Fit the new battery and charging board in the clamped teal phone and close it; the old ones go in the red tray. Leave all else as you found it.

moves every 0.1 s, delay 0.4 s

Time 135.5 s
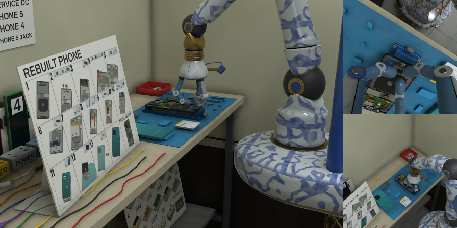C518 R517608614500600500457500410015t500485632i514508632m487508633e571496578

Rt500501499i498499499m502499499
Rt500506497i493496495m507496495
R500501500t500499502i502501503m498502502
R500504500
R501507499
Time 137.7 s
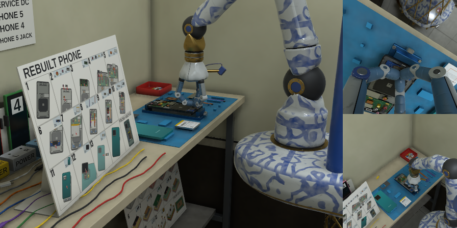C518 R517609614500600500457500410002t500491632i508504632m493504632e571497579

R500487495500508499500t500485501i513507500m487508500
R500488491500513499500t500483500i515509500m485509500
R500491489501516499500t500484504i516509506m484510506
R500493488501517499500t500485509i517510512m483510512
R500494488500517499500t500484513
R500496488500517499500t500488510i510506509m490506509
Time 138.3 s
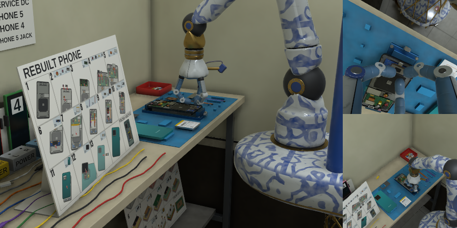C518 R517606613500600500451501413020t500481633i515509632m485509632e572496577

R500497488500517499500i505503504m495503504
R500498488500517498500
R500498488500518498500
R500499488500518499500
R501499488500517499500
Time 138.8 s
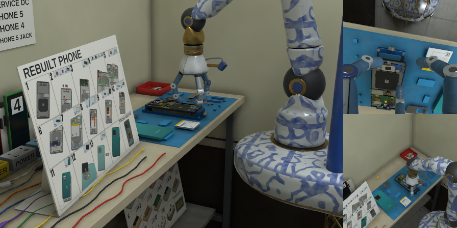C518 R517602607502600501427502432071t500456645i537521644m463522645e575495573

R500499488500517499500
R500500489500517499500
R500500489500517499500
R500500488500517499500
R500501488501517499500
